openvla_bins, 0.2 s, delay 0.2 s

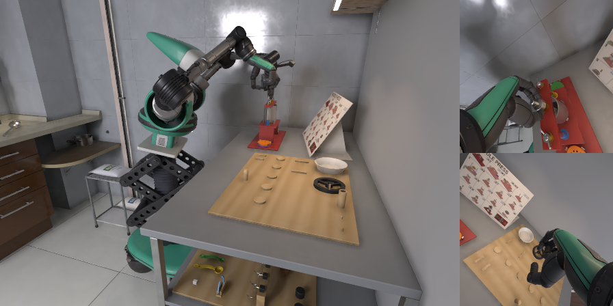R 136 -243 1001, 5 94 34, 100 -4 -6, 17, tips 17 24 106, 17 70 108, 6 43 74, -10 40 66, -21 39 59. L 224 -310 1404, 1 94 35, -6 35 -94, 21, tips 14 -29 123, 23 -65 124, 6 -64 124, -10 -41 61, -21 -40 55. Base. Camera 447, 0 -94 -35

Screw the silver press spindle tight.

128 128 128 128 128 128 46 128 128 128 128 128 128 128 128 128 128 128 128 128 128 128 127 128 128 127 210 158 16 128 128 128 128 128 128 128 128 128 128 128 127 128 128 128 128 128 128
